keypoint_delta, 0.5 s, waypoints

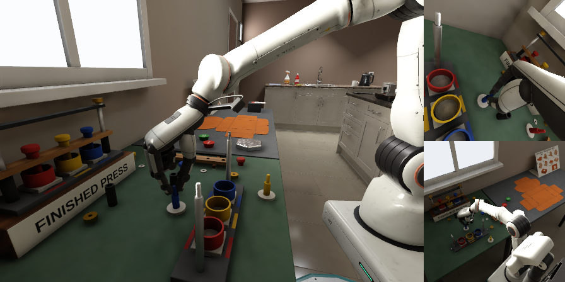R -95 268 440, -1 100 0, -90 -1 -44, 0, tips 22 51 176, 24 77 178, 9 62 93, -14 58 82, -31 59 75. Base. Camera 337, 0 33 95, 100 0 0

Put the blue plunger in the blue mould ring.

R524449505501500502501500502t501509497i501491497m500500497r500502497l500501497 B500500500
